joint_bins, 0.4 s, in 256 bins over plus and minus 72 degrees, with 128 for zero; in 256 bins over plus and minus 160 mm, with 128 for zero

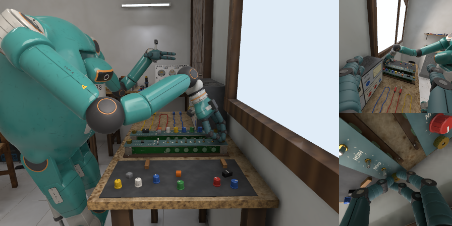R joints 51 25 -33 88 -159 91 173, 592 -150 57, 49 -9 -87, 59 76 26, 0, tips 0 -11 142, 12 10 144, -12 -7 142. L joints 19 38 37 111 -60 91 -128, 367 294 340, 29 -96 -7, -96 -29 4, 126, tips 0 75 145, 12 -74 147, -12 -74 147. Torso joints 486. Base. Camera 425 -809 314, -1 97 -25, 100 1 -2

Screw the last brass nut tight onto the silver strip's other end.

129 128 128 129 128 129 128 0 128 112 136 128 141 135 128 135 132 128 128 128 128 128 128 128 255 128 128 128 128 128 128 128 128 128 128 128 128 128
